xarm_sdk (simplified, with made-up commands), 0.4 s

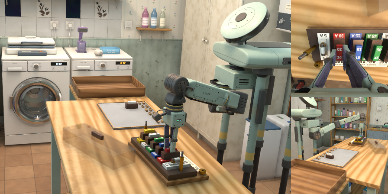R 665 442 101, 0 1 -100, 11 -99 -1, 15. Base. Camera 1214 1740 708, -30 -91 -28, -95 30 6
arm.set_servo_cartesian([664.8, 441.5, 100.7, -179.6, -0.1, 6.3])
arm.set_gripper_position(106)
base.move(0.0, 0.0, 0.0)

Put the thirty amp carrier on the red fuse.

arm.set_servo_cartesian([665.7, 441.1, 101.7, -179.5, 0.4, 6.3])
arm.set_gripper_position(178)
